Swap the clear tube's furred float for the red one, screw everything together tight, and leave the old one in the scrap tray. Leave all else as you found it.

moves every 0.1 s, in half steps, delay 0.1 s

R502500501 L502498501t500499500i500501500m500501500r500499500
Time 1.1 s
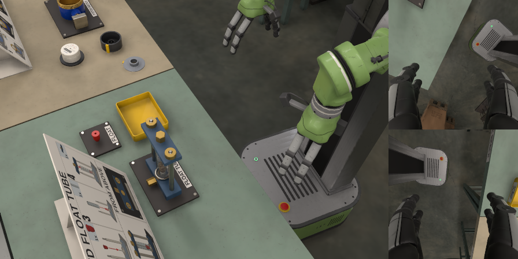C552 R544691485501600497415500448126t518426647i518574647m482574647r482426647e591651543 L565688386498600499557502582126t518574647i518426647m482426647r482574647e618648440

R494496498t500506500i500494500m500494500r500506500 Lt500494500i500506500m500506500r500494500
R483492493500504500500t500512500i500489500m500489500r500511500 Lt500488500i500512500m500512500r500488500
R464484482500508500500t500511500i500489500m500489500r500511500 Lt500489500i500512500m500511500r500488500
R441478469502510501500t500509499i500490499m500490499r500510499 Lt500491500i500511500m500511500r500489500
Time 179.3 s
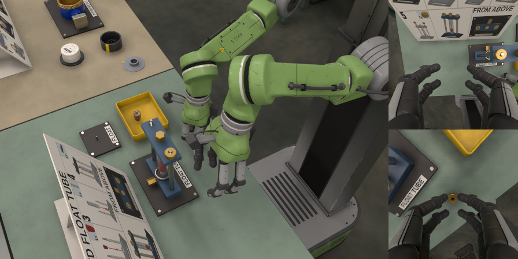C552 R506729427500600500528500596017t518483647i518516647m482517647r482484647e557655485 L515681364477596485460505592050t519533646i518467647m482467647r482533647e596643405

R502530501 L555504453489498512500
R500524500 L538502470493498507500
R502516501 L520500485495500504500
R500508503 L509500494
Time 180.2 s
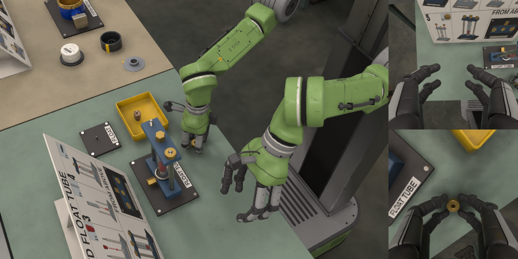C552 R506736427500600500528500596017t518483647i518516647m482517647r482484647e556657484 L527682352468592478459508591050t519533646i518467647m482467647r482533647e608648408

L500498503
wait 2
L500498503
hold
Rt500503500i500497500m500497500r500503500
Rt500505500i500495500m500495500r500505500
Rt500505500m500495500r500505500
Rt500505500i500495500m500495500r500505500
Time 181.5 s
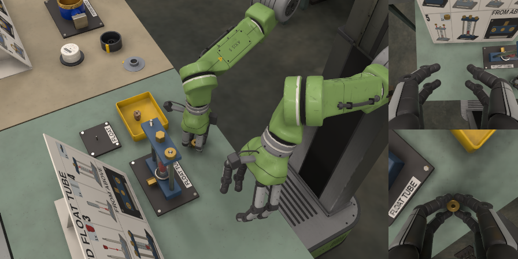C552 R506736427500600500528500596001t518492647i518509647m482509647r482491647e556657484 L527682353468592478459508591050t519533646i518467647m482467647r482533647e608647408

R502498501t500503498i500495498m500495498r500505498
R502488501t500504499r500505498
R502472501t500504499e500484500
R499450502500498500500
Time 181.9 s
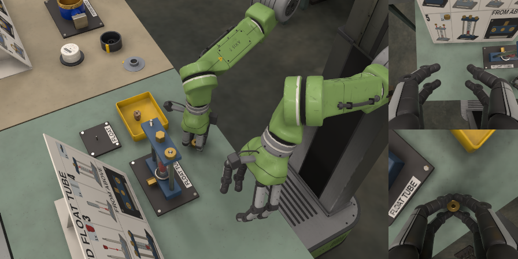C552 R506736427500600500528500596000t518494647i518507647m482507647r482493647e556657484 L527682353468592478459508591050t519533646i518467647m482467647r482533647e608648408

R499432502500494500500
R497420498500490500500
R493418495501486498500
R487416491501480498500
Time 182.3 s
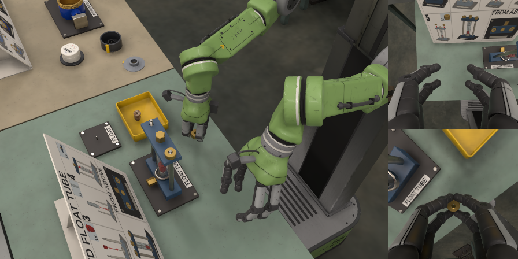C552 R506723427500600499525501597000t518494647i518507647m482507647r482493647e557652485 L527682353468592478459508591050t519533646i518467647m482467647r482533647e608647408

R482416487501472498500
R477414484500462500500
R471414482500454500500
R464416478502444501500
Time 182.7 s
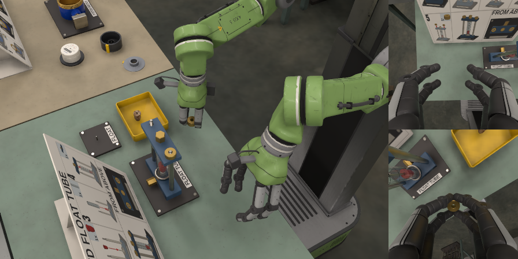C552 R503709425501600500510500600000t518494647i518507647m482507647r482493647e554645482 L527682353468592478459508591050t519533646i518467647m482467647r482533647e608647408

R456418472502432501500
R450422467500420500500
R442426464500410500500
R441434462500406500500e444444451
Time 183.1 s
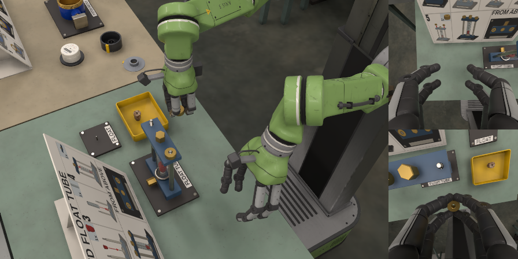C552 R493690418500600500460500592000t518494647i518507647m482507647r482493647e546634474 L527682353468592477459508591050t519533646i518467647m482467647r482533647e608647408

R443446463500408500500e446460452 Le498500499
R453472470500422500500e456474462
R464498478499440502500
R481518489499464502500
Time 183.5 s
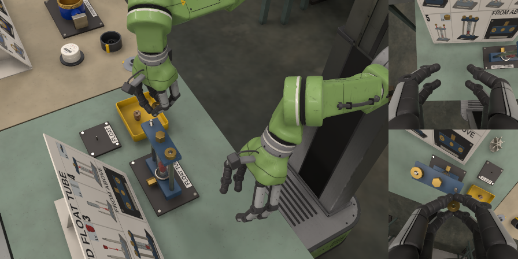C552 R482680411501600501414500552000t518494647i518507647m482507647r482493647e535625465 L526682352468592477459508591050t519533646i518467647m482467647r482533647e608648408

R492524497499484502500
R500518503
hold
hold
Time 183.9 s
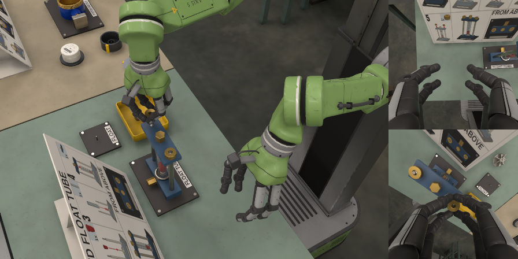C552 R479684409500600501407500537000t518494647i518507647m482507647r482493647e533625463 L527682353468592478459508591050t519533646i518467647m482467647r482533647e608648408

hold
R502506501
R502512501
R502518501
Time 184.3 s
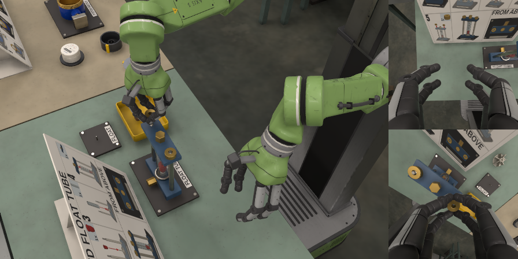C552 R479684409500600501407500537000t518494647i518507647m482507647r482493647e533625463 L527682353468592478459508591050t519533646i518467647m482467647r482533647e608648408

R502520501
R503518502
R502516504499502502500
R500508503499516502500
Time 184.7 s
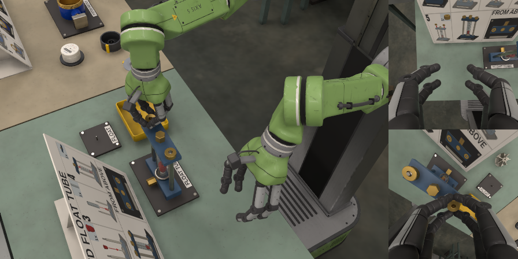C552 R479689409500600501407500537000t518494647i518507647m482507647r482493647e533628463 L527682353468592478459508591050t519533646i518467647m482467647r482533647e608648408

R500500503500534500500
R500498503498568499500
R500498503498598499500
R500498503500614500500
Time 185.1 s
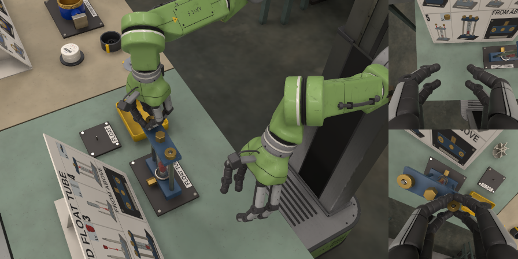C552 R479690409500600500419500559000t519494647i518507647m482507647r482493647e533629463 L527682353468592478459508591050t519533646i518467647m482467647r482533647e608648408

R500498503500616500500
R500498503500616500500
R500498503500616500500
R502498501500616500500
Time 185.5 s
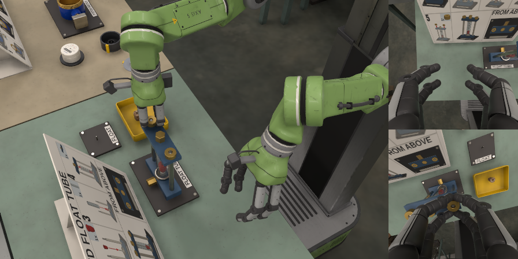C552 R479690409501600500477500597000t519494647i518507647m482507647r482494647e533634463 L527682353468592478459508591050t519533646i518467647m482467647r482533647e608648408

R500498503500618500500
R500500503500618500500
R500500503500616500500
R500498503500616500500
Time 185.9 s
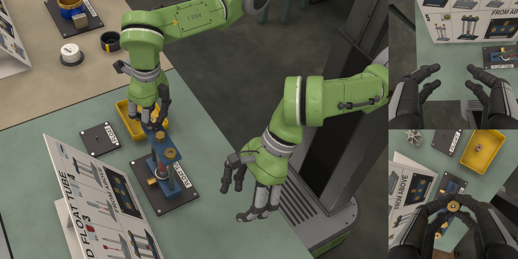C552 R479690409501600499556500583000t519494647i518507647m482507647r482494647e533638463 L527682353468592478459508591050t519533646i518467647m482467647r482533647e608648408

R500498503500618500500
R500500503500618500500
R500500503500616500500
R503498502501616498500
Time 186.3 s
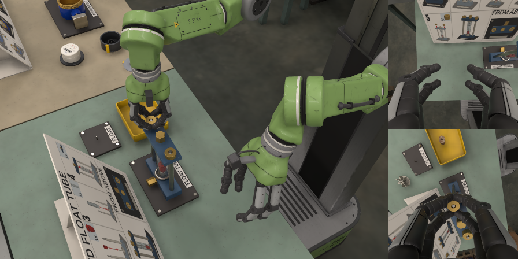C552 R479690409500600499600500505000t519494647i518507647m482507647r482494647e533641463 L527682353468592478459508591050t519533646i518467647m482467647r482533647e608648408

R503498502501618498500
R503500502500616500500
R502500501500616500500
R500498503500616500500
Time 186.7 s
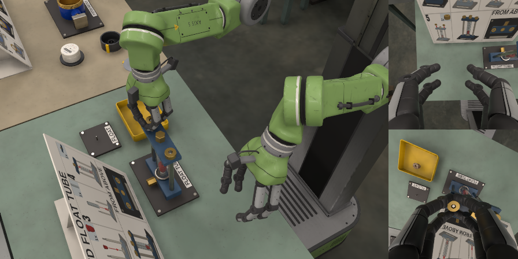C552 R479690409500600500571500430000t518494647i518507647m482507647r482494647e532644462 L527682353468592478459508591050t519533646i518467647m482467647r482533647e608648408

R500498503500618500500
R500498503500618500500
R502500501500618500500
R502498501500616500500
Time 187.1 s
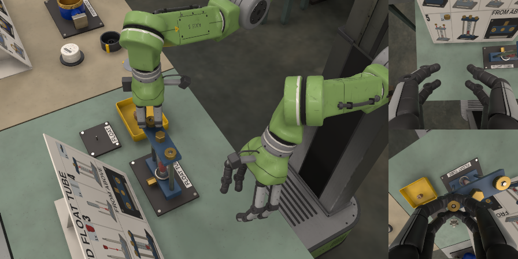C552 R479690409500600500497500400000t518494647i518507647m482507647r482494647e532646462 L527682353468592478459508591050t519533646i518467647m482467647r482533647e608648408

R500498503500616500500
R500498503499616502500
R500500503499618502500
R500498503500618500500
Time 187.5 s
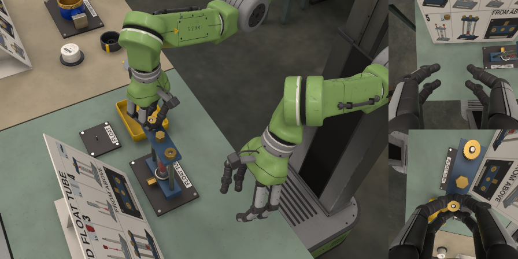C552 R479690409500600500425500434000t519494647i518507647m482507647r482494647e531648461 L527682353468592478459508591050t519533646i518467647m482467647r482533647e608648408

R500498503500610500500
R500498503500572500500
hold
hold
